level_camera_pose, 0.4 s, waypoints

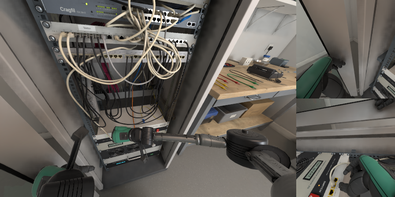R -120 512 326, -27 69 67, -95 -8 -31, 11, tips 15 29 125, 15 66 127, 7 44 74, -10 40 66, -21 39 59. L -215 401 119, 0 90 43, 100 -3 6, 96, tips 15 12 123, 21 -106 124, 4 -106 125, -13 -107 122, -28 -104 102. Camera 1169, 5 60 80, 100 -9 0
R470628332473569567405492469011t500500500i500500500m500500500r500500500l500500500 L446600280500590543600497506096t500500500i500500500m500500500r500500500l500500500

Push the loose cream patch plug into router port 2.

R470628332473569567405492469071t500460498i500539497l500500499
